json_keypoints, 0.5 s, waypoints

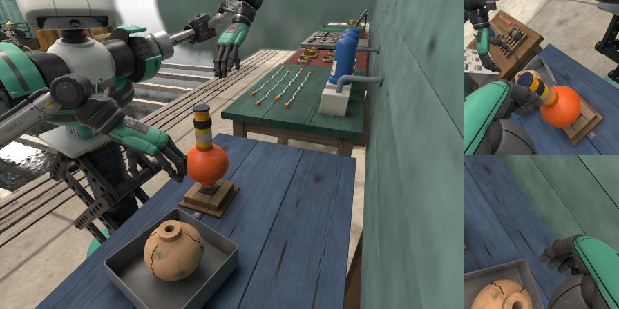R 490 -168 1010, 1 1 -100, 82 57 1, 80, tips 15 -1 124, 21 95 126, 3 94 126, -12 95 121, -27 94 107. L 409 261 1122, 0 1 -100, 11 99 1, 90, tips 15 6 124, 21 -99 126, 4 -99 126, -13 -100 122, -27 -98 106. Base. Camera 868 -473 1335, -45 72 -53, 86 51 -3
{"right": {"points": [489.7, -168.7, 1129.6, 449.3, -196.6, 1009.2, 531.6, -139.5, 1010.0], "thumb": [15.0, -0.8, 124.2], "index": [21.0, 94.6, 125.7], "middle": [3.5, 94.0, 125.8], "ring": [-12.5, 94.8, 121.4], "little": [-27.2, 93.9, 107.4]}, "left": {"points": [409.5, 260.4, 1242.4, 415.0, 315.7, 1122.7, 403.4, 206.4, 1122.1], "thumb": [15.4, 5.8, 124.4], "index": [20.9, -99.0, 125.8], "middle": [3.5, -99.2, 125.7], "ring": [-12.5, -100.1, 122.0], "little": [-27.5, -98.0, 105.6]}, "base": [0.0, 0.0, 0.000]}

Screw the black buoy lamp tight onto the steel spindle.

{"done": true}
